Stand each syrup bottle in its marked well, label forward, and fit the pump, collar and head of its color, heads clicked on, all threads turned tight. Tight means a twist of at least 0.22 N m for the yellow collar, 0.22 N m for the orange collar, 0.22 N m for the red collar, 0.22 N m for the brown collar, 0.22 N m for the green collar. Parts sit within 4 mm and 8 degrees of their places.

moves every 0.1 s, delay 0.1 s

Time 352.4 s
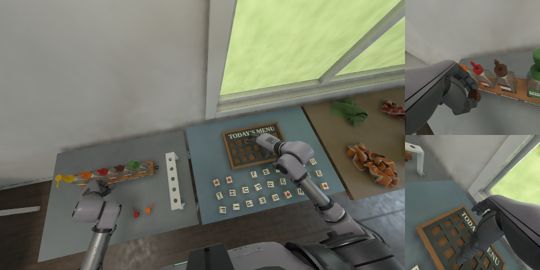C569 R567676295500600500441500581096t515488623i526605624m505606625r484606622l460602603e616629203 L380677252500600500588500453021t510474624i522439626m505438625r488457555l472459550e411641162

L509485559500468500500t513442461i497536480r500500501
L509496548499477500500m500526484
L505499529499486500500
L501500512
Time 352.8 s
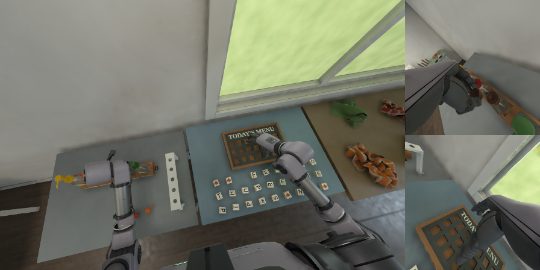C569 R567676296500600500441500581096t515488623i526605624m505606625r484606622l460602603e616629203 L383671271500600500599500490020t515474624i522439626m505440625r488457556l472459550e431653197

hold
hold
hold
hold
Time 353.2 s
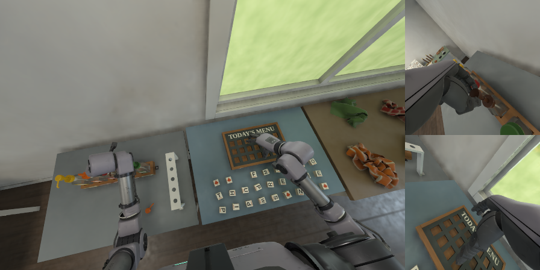C569 R567676295500600500441500581096t515488623i526605624m505606625r484606622l460602603e617629203 L383671273500600500600500493020t515474624i522439626m505440625r488457556l472459550e432653199

L499504501
L497508501
L497509500
L499507500500499500500
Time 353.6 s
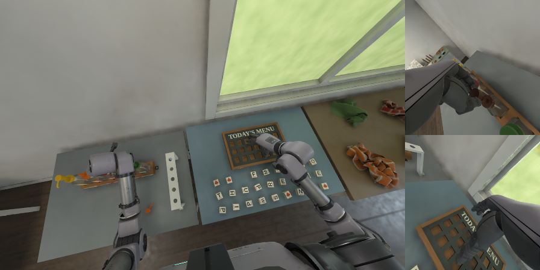C569 R567676295500600500441500581096t515488623i526605624m505606625r484606622l460602603e617629203 L382673273500600500600500493020t515474624i522439626m505440625r488457556l472459550e431653199

L500506500
L500506500
L500507500
L500507500
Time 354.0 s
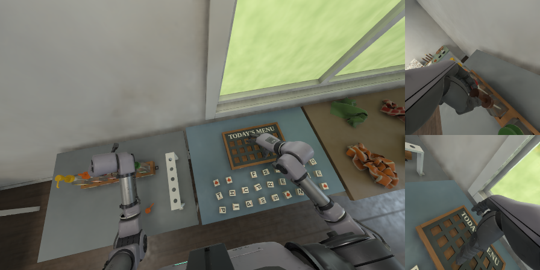C569 R567676295500600500441500581096t515488623i526605624m505606625r484606622l460602603e617629203 L382676274500600500600500493020t515474624i522439626m505440625r488457556l472459550e432653198

L501505500
L501504499
L501504499t510442461i497536479m500525485l500501501
hold
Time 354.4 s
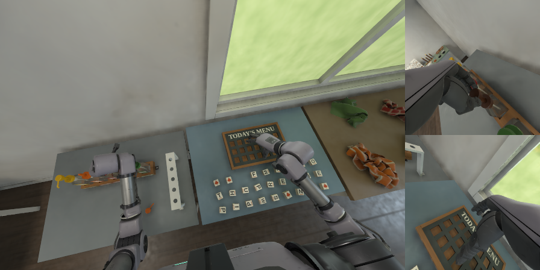C569 R567676295500600500441500581096t515488623i526605624m505606625r484606622l460602603e617629203 L382676274500600500600500494020t515474624i522439626m505440625r488457556l472459550e432653198

L501504499
L501507499500499500500
L501512499500498500500
L501515499
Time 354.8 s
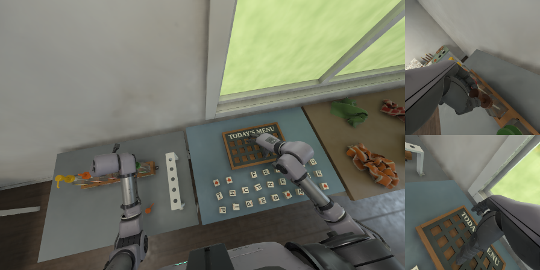C569 R567676296500600500441500581096t515488623i526605624m505606625r484606622l460602603e617629203 L382677274500600501600500495020t513475624i522440625m505440624r488457556l472460551e433653198

L501517498t511441461i497532482m500527483
L501514498
L502513498
L502505498
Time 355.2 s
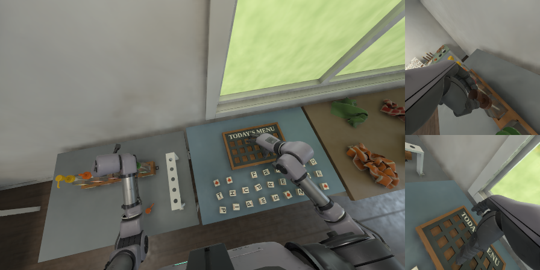C569 R567676296500600500441500581096t515488623i526605624m505606625r484606622l460602603e617629203 L382679274500600501600500496020t509477623i521442624m505441623r488457556l472460551e433653198

L503497498
L502495498
hold
hold
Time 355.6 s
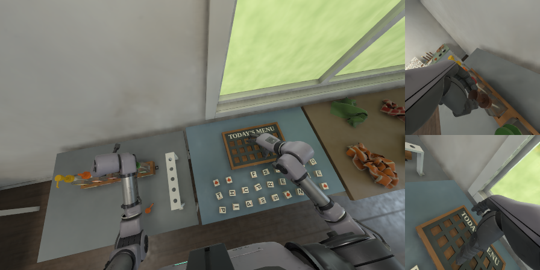C569 R567676295500600500441500581096t515488623i526605624m505606625r484606622l460602603e617629203 L382677273500600500600500496020t507476623i521443624m505440624r488457556l472460551e433653198

hold
hold
L500500500t515448475i498522490m500521488
L500501500500499500500t505481496i499508497m500508497
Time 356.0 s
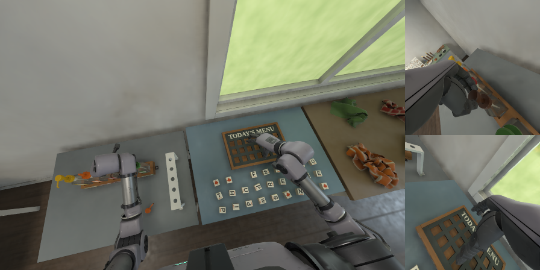C569 R567676295500600500441500581096t515488623i526605624m505606625r484606622l460602603e617629203 L382677273500600500600500495020t506476623i521442624m505440624r488457556l472460551e433653198

Lt500501500i500500499m500501500
L500499500500500500500i500500499m500501499
L500497500500501500500t500500499m500500499
L500495500t500499499i500499500m500499499
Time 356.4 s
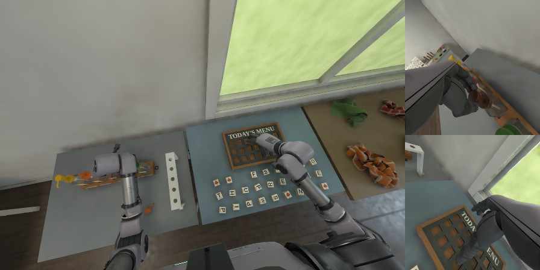C569 R567676295500600500441500581096t515488623i526605624m505606625r484606622l460602603e617629203 L382677273500600500600500496025t506479623i522440624m505438624r488457556l472460551e433653198

L500491500t500501499i500498500m500497500
L500489499t503503500i501492500m500493500r500501503l500501502
L502487489499496500500t505504501i501488501m500490501r500502506l500502505
L505490478499491500500t506505502i501487501m500489501r500503507l501502505
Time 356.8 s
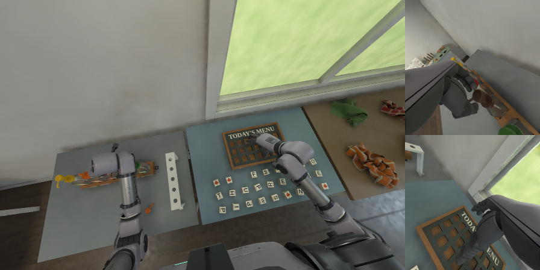C569 R567676296500600500441500581096t515488623i526605624m505606625r484606622l460602603e617629203 L383673272500600500600500497035t509481623i522433624m505431624r488458559l473461553e432653198

L509507464500487500500t505505501i501488501m500489501r500502506l500501505
L512526455500484500500r500501504l500500504
L513539450500482499500t502501500
L512540452500482500500m500499500
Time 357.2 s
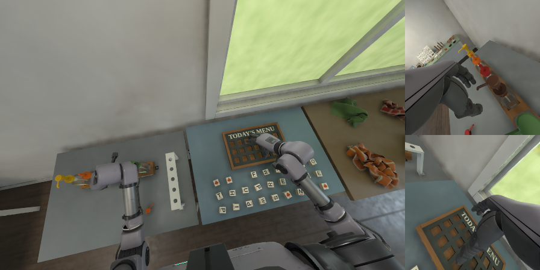C569 R567676295500600500441500581096t515488623i526605624m505606625r484606622l460602603e617629203 L387681255500600500598500519050t514486624i523421625m505421625r489460565l473462559e436654184

L511540453500482500500r500500501
L512542452499481500500
L512541452499482500500
L511541453500482500500
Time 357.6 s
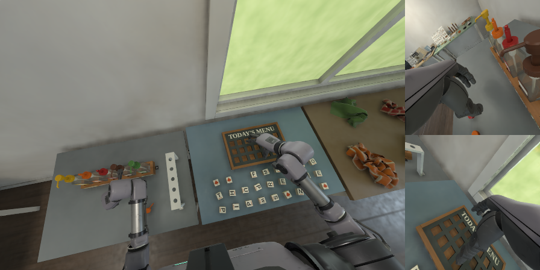C569 R567676296500600500441500581096t515488623i526605624m505606625r484606622l460602603e617629203 L391698236500600500590500543050t514486624i523421625m505421625r489460566l473462559e442651169

L511542453500482500500
L511543454500481500500
L511545459500482500500
L509545465500483500500
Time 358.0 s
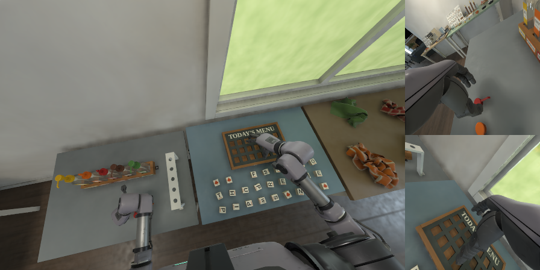C569 R567676295500600500441500581096t515488623i526605624m505606625r484606622l460602603e617629203 L396715217499600500576500565050t514486624i523421625m505421625r489460566l473462559e445648160

L506536477500487499500
L502522490500493499500
L500510498500497500500
hold
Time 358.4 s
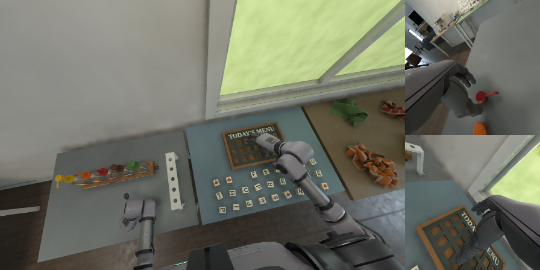C569 R567676296500600500441500581096t515488623i526605624m505606625r484606622l460602603e617629203 L397726211500600500567500574050t514486624i523421625m505421625r489460566l473462559e445648160

L500500500
hold
hold
hold
L500504500500501500500t501496500i500503500m500504500
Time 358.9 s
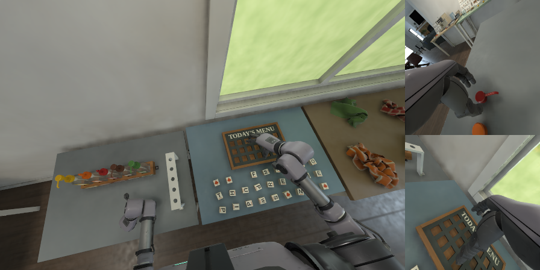C569 R567676295500600500441500581096t515488623i526605624m505606625r484606622l460602603e617629203 L397726211500600500567500574050t514486624i523421625m505421625r489460566l473462559e445648160

L500509500t501495500i500505500m500505500
L500514500t500495500m500505500
L500515500t500496500i500505500m500505500
L500513501500501500500t500497500i500505500m500505500
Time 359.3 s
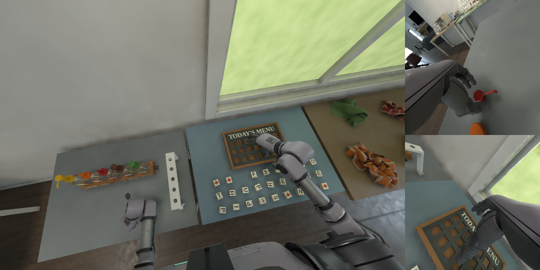C569 R567676295500600500441500581096t515488623i526605624m505606625r484606622l460602603e617629203 L397731211500600500567500574040t515481624i523426625m505426625r489460566l473462559e445649162

L500509501t500497500i500505500m500505500
L500505500t500497500i500505500m500505500
Lt500497500i500505500m500505500
Lt500496500i500505500m500505500
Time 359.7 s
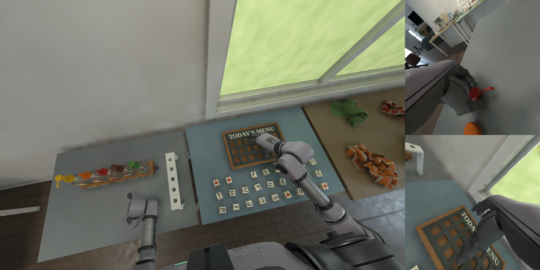C569 R567676295500600500441500581096t515488623i526605624m505606625r484606622l460602603e617629203 L397734211500600500568500573031t515477624i522432625m505432625r489460566l473462559e445649163

Lt500496500i500505500m500505500
Lt500499500i499505500m500505500
Lt501489497i500506498m500505497
Lt504464486i499517493m500516492r500500497l500500498
